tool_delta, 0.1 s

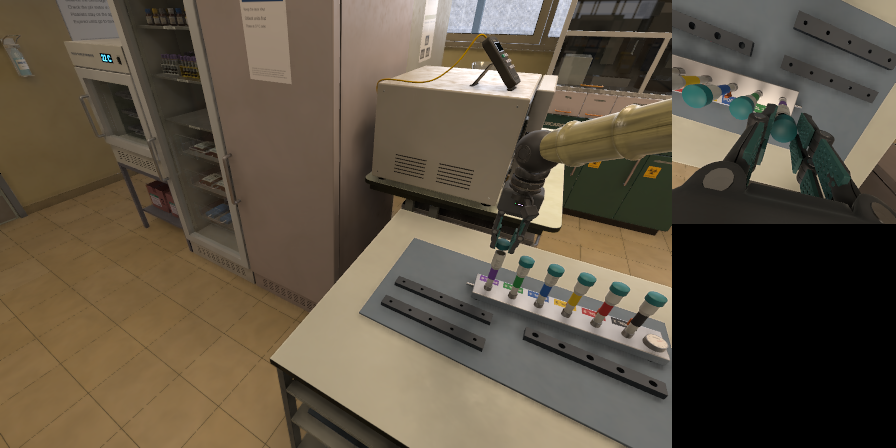R 419 470 624, 0 100 1, -87 -1 50, 29. Base. Camera 672, 0 56 83, 100 0 0

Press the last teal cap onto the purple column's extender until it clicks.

R499497511501500500490 B500500500
